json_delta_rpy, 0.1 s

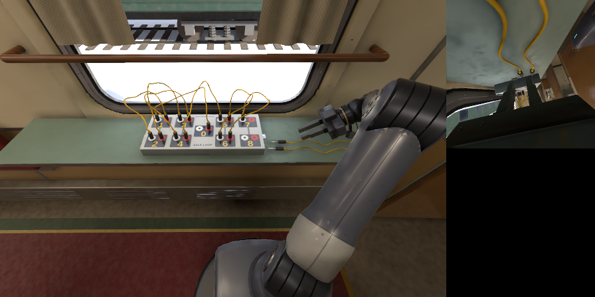R 491 -140 54, -1 82 -57, -100 -1 -1, 26. Base. Head 0 50. Camera 18 152 521, 65 0 -76, 0 -100 0

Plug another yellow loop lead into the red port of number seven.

{"arm": {"position": {"x": -0.4, "y": 3.8, "z": -1.2}}}
